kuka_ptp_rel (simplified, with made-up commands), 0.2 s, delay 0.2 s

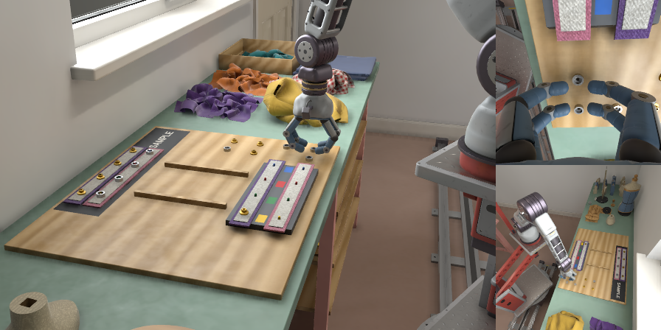R joints 91 42 121 0 18 -30, 270 -463 29, 0 0 -100, 48 -88 0, 25, tips 19 -20 130, 18 21 131, -18 21 130, -18 -20 130. Torso joints 417. Base. Camera 1322 362 581, -65 -64 -41, -71 71 0

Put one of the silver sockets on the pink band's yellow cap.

PTP_REL {A1 -0.01, A2 1.10, A3 -0.21, A4 0.00, A5 -0.89, A6 0.01}
GRIP(24.0)
SET_thumb({thumb_x 0.0, thumb_y 1.0, thumb_z 0.0})
SET_index({index_x 0.0, index_y -1.8, index_z 0.1})
SET_middle({middle_x 0.0, middle_y -1.0, middle_z 0.0})
